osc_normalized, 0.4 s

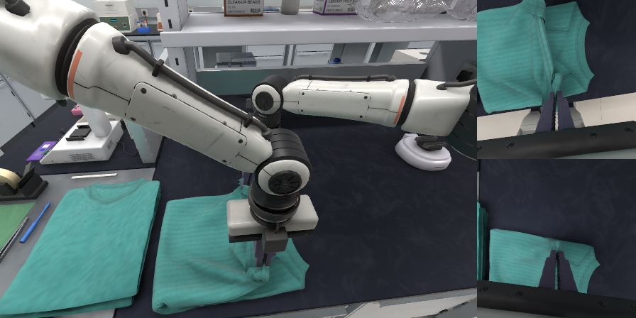R 535 -46 957, 5 15 -99, 5 -99 -14, 5. L 332 -61 959, 1 0 -100, 4 -100 0, 6. Base. Head -3 41. Camera 154 -4 1379, 75 -4 -66, -5 -100 0

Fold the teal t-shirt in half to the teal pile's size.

[-0.001, -0.009, -0.013, 0.000, 0.000, 0.000, 0.92, 0.000, -0.009, -0.013, 0.000, 0.000, 0.000, 0.93, 0.000, 0.000, 0.000, 0.000, 0.000]
